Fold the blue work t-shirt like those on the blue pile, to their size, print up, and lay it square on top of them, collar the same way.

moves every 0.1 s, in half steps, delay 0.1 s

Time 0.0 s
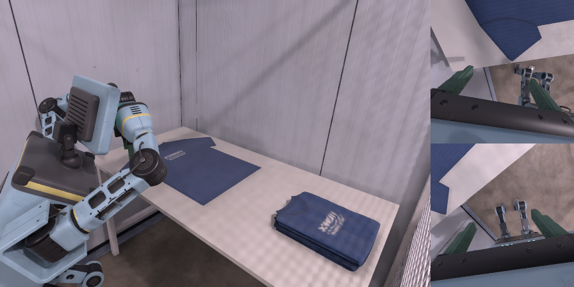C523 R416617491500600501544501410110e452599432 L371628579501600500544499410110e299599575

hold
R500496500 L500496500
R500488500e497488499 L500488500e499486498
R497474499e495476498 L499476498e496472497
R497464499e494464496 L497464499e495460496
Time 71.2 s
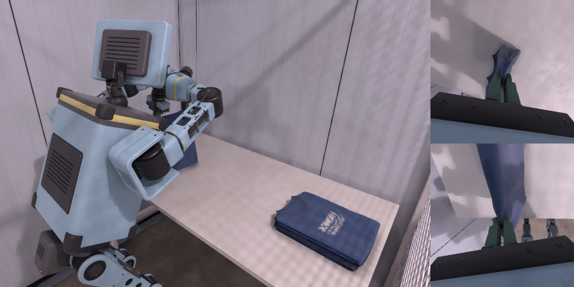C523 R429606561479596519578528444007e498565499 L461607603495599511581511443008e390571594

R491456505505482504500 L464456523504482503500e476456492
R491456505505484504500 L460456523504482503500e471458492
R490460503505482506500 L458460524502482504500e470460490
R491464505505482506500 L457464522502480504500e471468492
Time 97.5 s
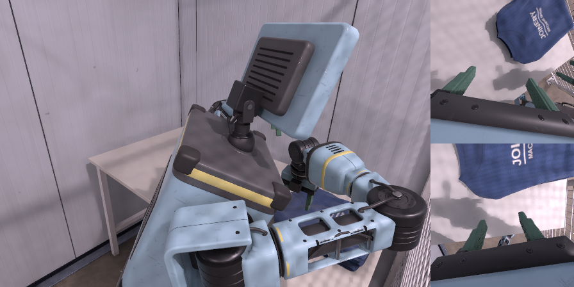C523 R573636436507599513577503436064e588579353 L568597510516598487496487401101e509592549

R494590505498504501500
R496590505498502501497
R496590506
R497590508499500498500
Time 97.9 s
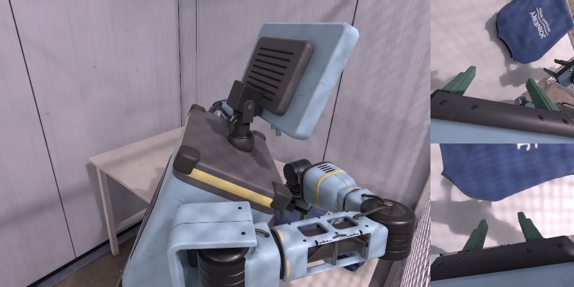C523 R572655437507599512575503434061e589589357 L568597510516598487496487401101e509592549

R499582507
R501570506e494532514
R501552506
R502534504 L500500500
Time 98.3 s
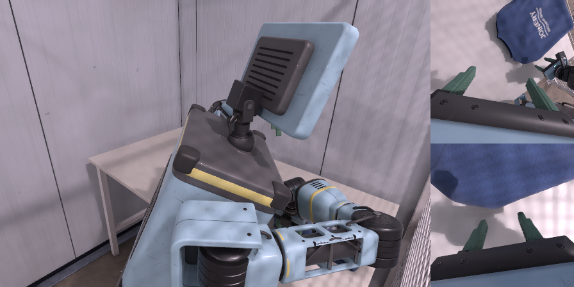C523 R572672439508599511575502434061e588599360 L568597510516598487496487401101e509592549

R499520503
hold
hold
hold
R501500502499500498497
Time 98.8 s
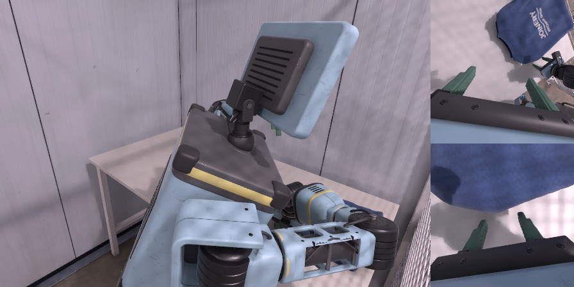C523 R572675440508599511575502434061e588601361 L568597510516598487496487401101e508592549

R501502506499500498493
R500504509500500500500
R501504511500500500496
R502502513
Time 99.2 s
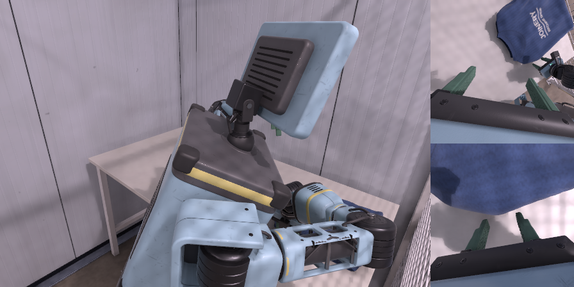C523 R572676441508599511575501434049e587601362 L568597510516598487496487401101e508592549

R505500513500500500496
R505500513
R505500513
R505498511
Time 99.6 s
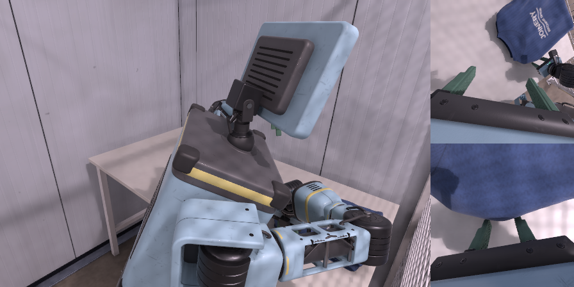C523 R573676444508599511575501434046e586602365 L568597510516598487496487401101e508592549

R507494510
R507492510
R506492508
R506492508
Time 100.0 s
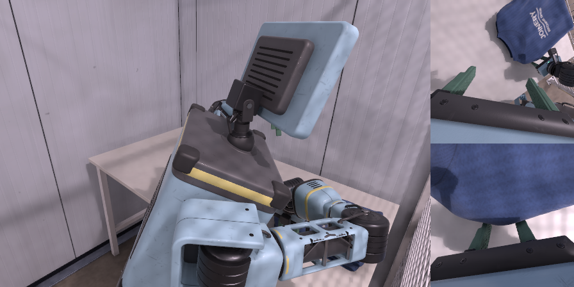C523 R574675446508599511575501434046e586602366 L568597510516598487496487401101e508592549

R506492508
R506492508
R506490508
R508490507
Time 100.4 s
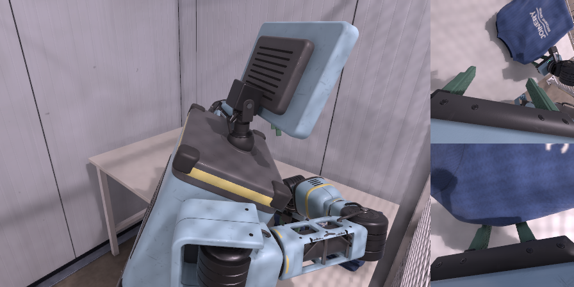C523 R575673447508599511575501434046e586601367 L568597510516598487496487401101e508592549

R508492507
R508494507
R506494508
R505496506
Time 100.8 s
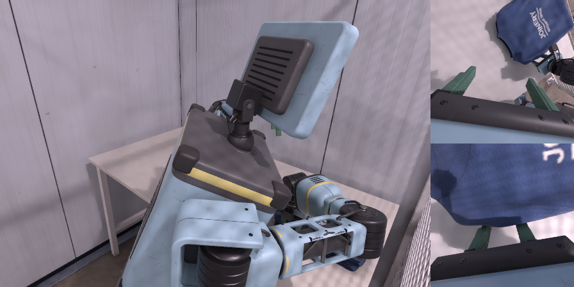C523 R577671449508599511575501434046e585601368 L568597510516598487496487401101e508592549

R505496504
hold
hold
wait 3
R489504488
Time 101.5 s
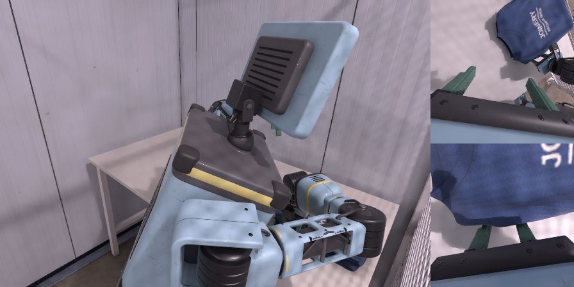C523 R577671450508599511575501434046e585600369 L568597510516598487496487401101e508592549

R480504474500500500507
R475490461e513484469
R476470454502500499508e515472463
R483450462e512466462
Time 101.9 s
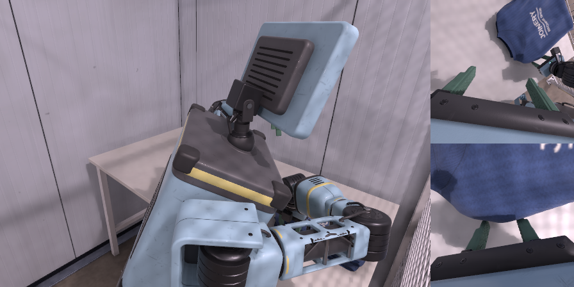C523 R574670445508599511575501434053e587599365 L568597510516598487496487401101e508592549

R493436474500500500504e508462471
R499430485500500500500e505458479
R503430489500500500504
R505426493
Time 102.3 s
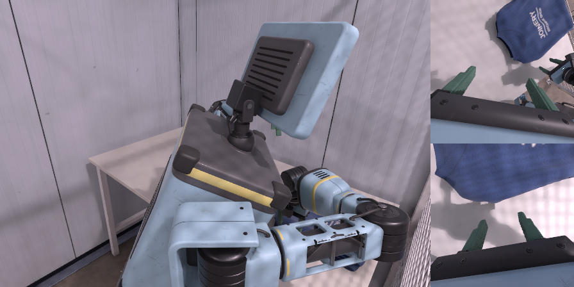C523 R572658438509599512575501434062e589591358 L568597510516598487496487401101e508592549

R508426494502498499505
R508428494502496499500
R508428494501496497504
R509428495499496498500
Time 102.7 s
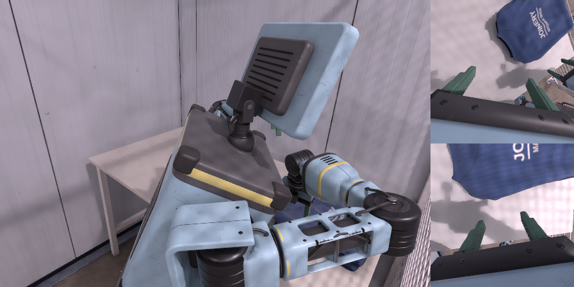C523 R573642437509599514576502435071e589583355 L568597510516598487496487401101e509592549

R509428495500496500504e495460489
R509428495502496499500e494460488
R509426495502496499504e493462490
R509426495502496499500e492464493
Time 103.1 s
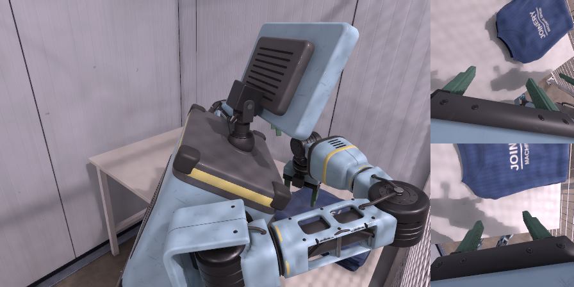C523 R575626436510598515578501438079e588575352 L568597510516598487496487401101e508592549

R509428495499496498505
R507426496501496497500
R507428496502496499504
R509428495500496500500
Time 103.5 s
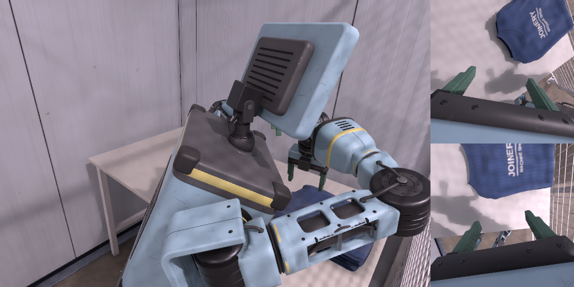C523 R576610435511598516580501440088e586568351 L568597510516598487496487401101e509592549

R509428495500496500504
R505428497501496497500
R506428499501496497503e483462502
R506434499e483464502
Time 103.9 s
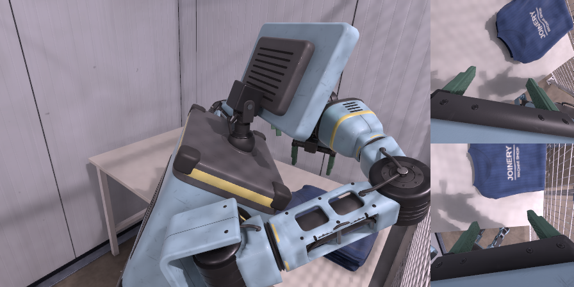C523 R578595434511598517582501443096e584561350 L568597510516598487496487401101e509592549

R506444499500498500500
R504458498500498500500
R502470499502498499500
R502484499
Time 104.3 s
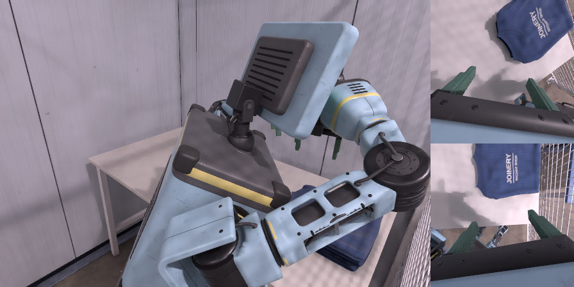C523 R579583433511598517583500445099e580555351 L568597510516598487496487401101e508592549

hold
hold
hold
R496520502500500500496
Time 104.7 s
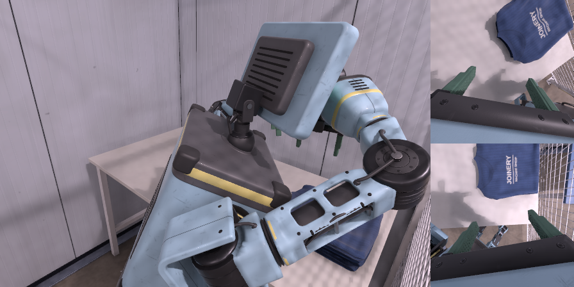C523 R579580433511598518584500445099e580554351 L568597510516598487496487401101e508592549

R493542504500502500487
R489562505499504503500
R486574507499504503491
R487582509501504502500e513530500
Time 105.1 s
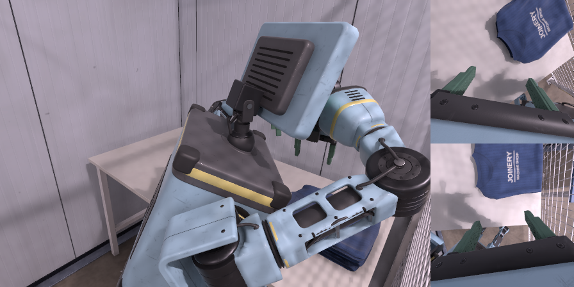C523 R577590434511598517582501443079e582558351 L568597510516598487496487401101e508592549

R487584509501504502491
R486584507501506502500
R486582507501506502491
R488582506501504502500
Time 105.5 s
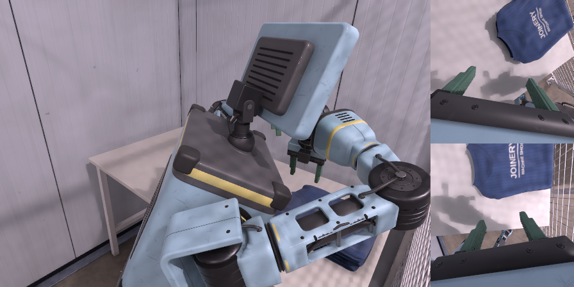C523 R574608436510598517580502440061e585565351 L568597510516598487496487401101e509592549

R488582508501504502491
R488584508501504502500
R490584507501504502491e507538510
R489582505501504502500e505536511
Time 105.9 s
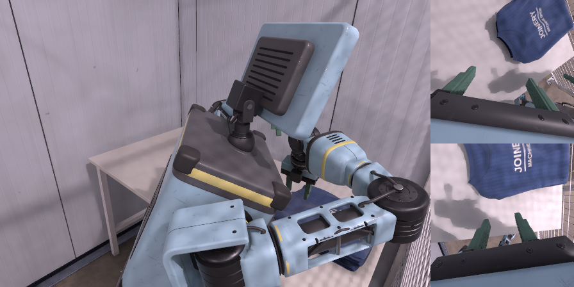C523 R572626438510598517578503438043e587574353 L568597510516598487496487401101e509592549

R489582505501504502491e505540511
R489582505501504502500e504540512
R492582506501504502500
R495582507
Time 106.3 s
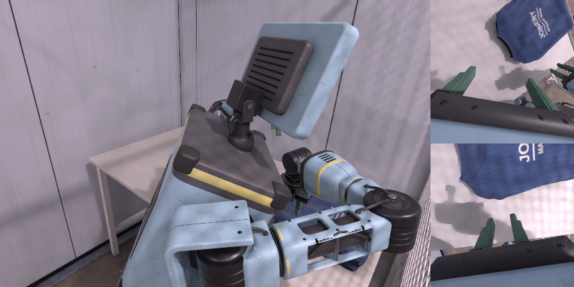C523 R570644439509598517576504435031e589583355 L568597510516598487496487401101e509592549

R495584507500502500497
R496582509
R498582510500500500500
R501574511e497538515
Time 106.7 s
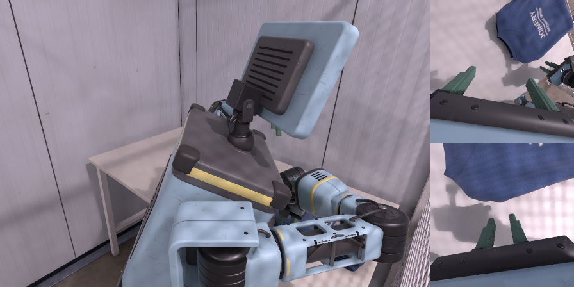C523 R569662441509598517575505434028e589593359 L568597510516598487496487401101e508592549

R500564509e496530513
R501548506
R500532504500500500497
R504518507
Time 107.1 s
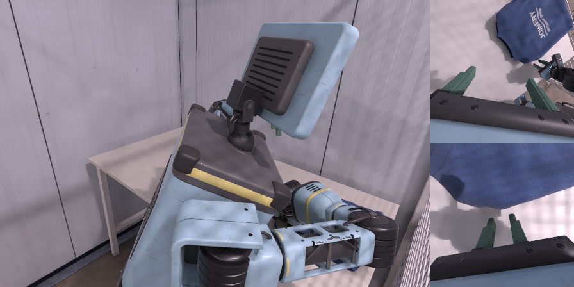C523 R570674443509598517575505434028e588600362 L568597510516598487496487401101e509592549

R507506510
R510500511
R510498511
R508498512
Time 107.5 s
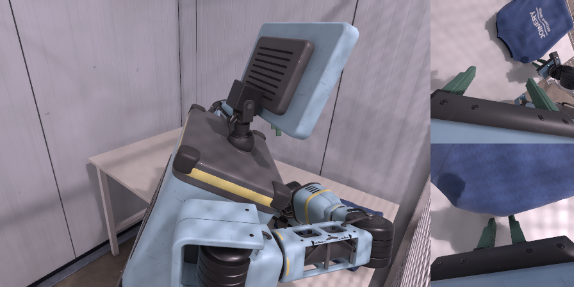C523 R571676445509598517575505434025e587602363 L568597510516598487496487401101e508592549

R509498513
R509498513
R510496511
R509494509
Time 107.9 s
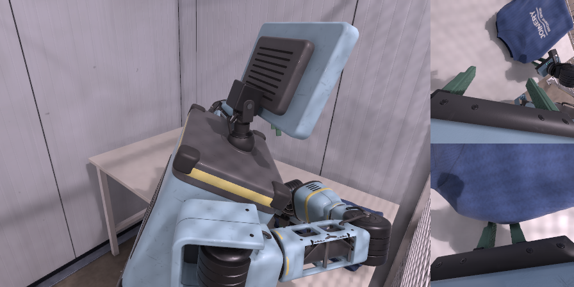C523 R573675448509598517575505435025e586602365 L568597510516598487496487401101e508592549

R508490507
R506488508
R506488508
R506488508
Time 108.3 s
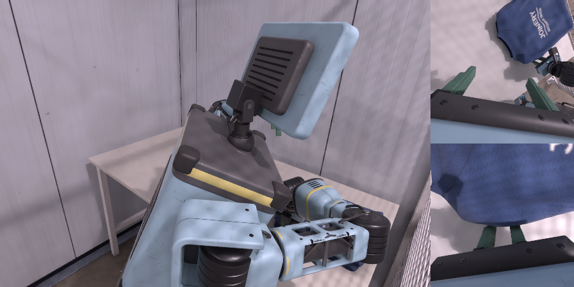C523 R575673449509598517575505435025e586602366 L568597510516598487496487401101e508592549

R507488505
R508490507
R509492509
R507494510
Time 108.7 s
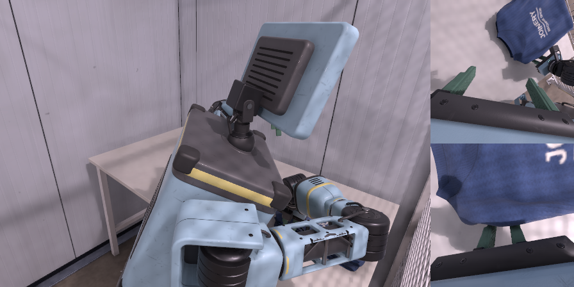C523 R576671451509598517575505434025e586601367 L568597510516598487496487401101e508592549

R510494511
R511498512
R510500511
R505500506
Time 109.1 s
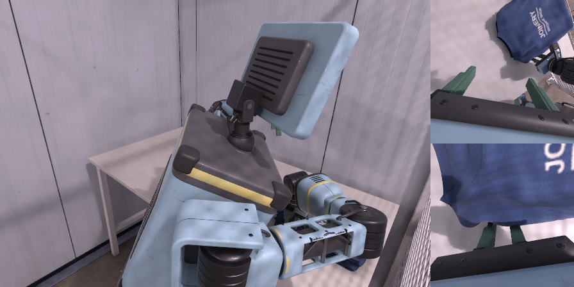C523 R578670453509598517575505435025e585601368 L568597510516598487496487401101e508592549

hold
hold
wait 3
R489500488
R476498472500500500508e508488480
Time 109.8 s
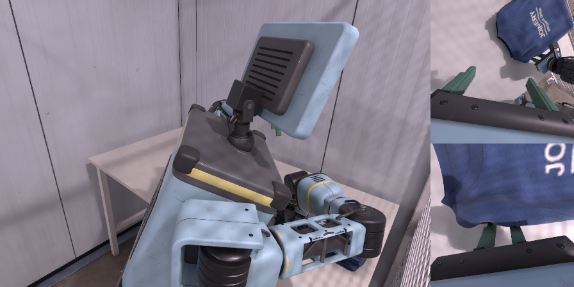C523 R578670453509598517575505434025e585601369 L568597510516598487496487401101e508592549

R470492455e513482469
R469482448500500500513e514480461
R478462453
R489440465499500498510
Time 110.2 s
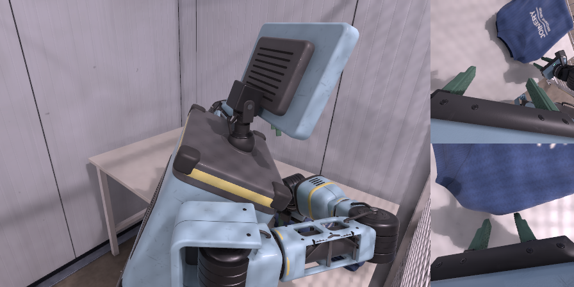C523 R572666443509598518575505434046e588596360 L568597510516598487496487401101e509592549

R499432476497500499500
R503428483497500499508
R507428487
R509428491500498500505e499454485
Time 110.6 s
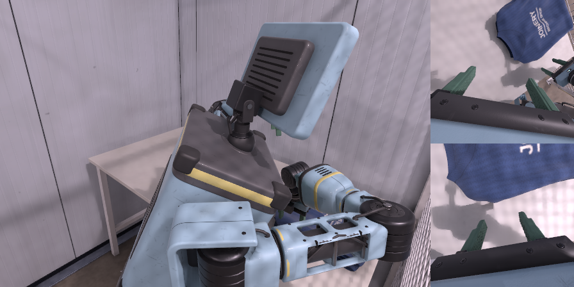C523 R572652439510598517575503434064e589590356 L568597510516598487496487401101e509592549

R510428493500496500500
R508426494499496498506
R508426494499496498500
R510426493499496498506
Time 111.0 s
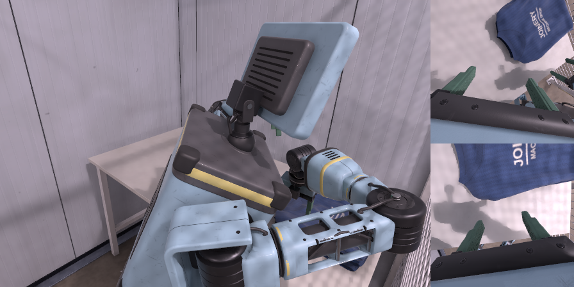C523 R574637437511598517577502436075e589580353 L568597510516598487496487401101e508592549

R510428493500496500500
R508428494500496500506
R509426495499496498500
R509426495499496498505e490460494
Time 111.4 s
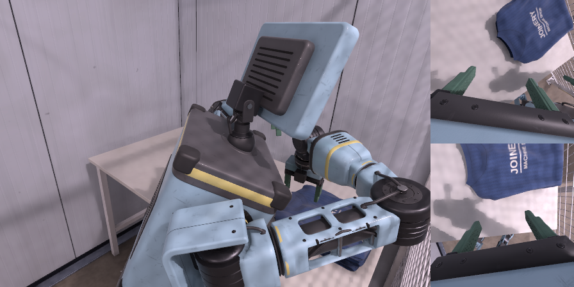C523 R575621435511598517579502439087e588573351 L568597510516598487496487401101e508592549

R509426495500496500500e487462493
R509428495500496500506e488464495
R508428494499496498500
R507424496499496498505
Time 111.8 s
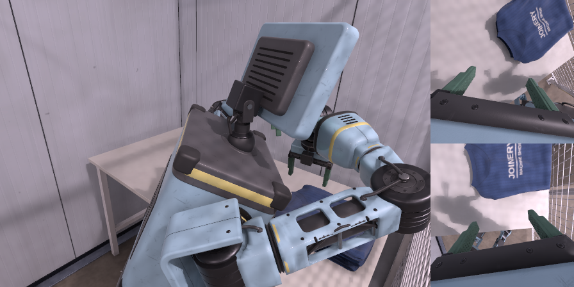C523 R577603434511598517581501442098e585563349 L568597510516598487496487401101e509592549

R507426496500496500500
R507428496500496500504
R505434497
R504444500499498498500
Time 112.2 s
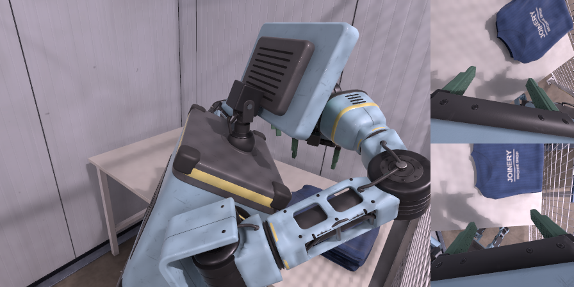C523 R579589433511598518583501444107e582559350 L568597510516598487496487401101e509592549

R504458500499498498500
R502470499
R502486499500498500500
R500496500
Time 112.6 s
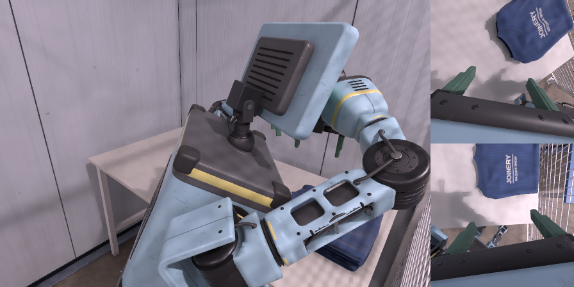C523 R579581433511598517583500445107e580554351 L568597510516598487496487401101e509592549

hold
hold
hold
hold
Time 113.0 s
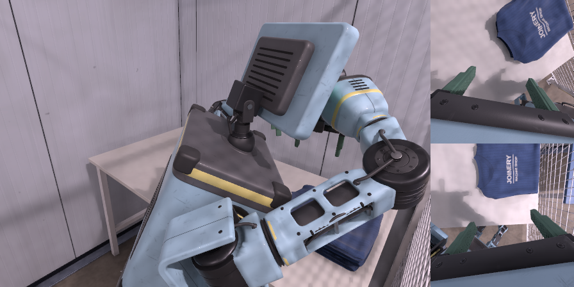C523 R579581433511598518584500446107e580554351 L568597510516598487496487401101e509592549

hold
hold
hold
hold
